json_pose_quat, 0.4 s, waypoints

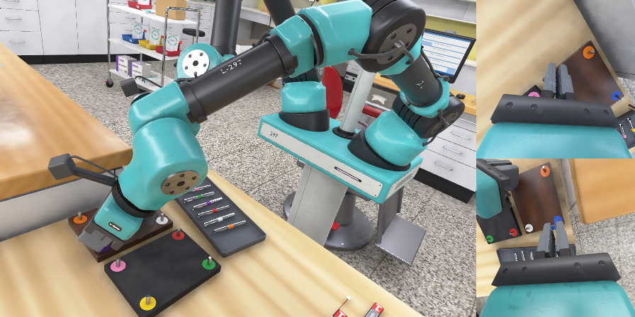R 708 -43 100, 53 -4 -84, -7 -100 0, 7. L 843 32 35, 39 -40 -83, -71 -70 0, 5. Camera 984 403 403, -67 -57 -47, -70 69 17
{"right": {"position": [0.708, -0.043, 0.100], "rotation": [0.009, 0.960, -0.035, 0.279], "gripper": 0.007}, "left": {"position": [0.843, 0.032, 0.035], "rotation": [0.114, 0.882, -0.369, 0.269], "gripper": 0.005}}

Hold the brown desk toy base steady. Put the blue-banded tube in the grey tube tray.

{"right": {"position": [0.665, -0.030, 0.100], "rotation": [0.060, 0.958, 0.061, 0.273], "gripper": 0.000}, "left": {"position": [0.843, 0.032, 0.032], "rotation": [0.115, 0.882, -0.369, 0.268], "gripper": 0.000}}
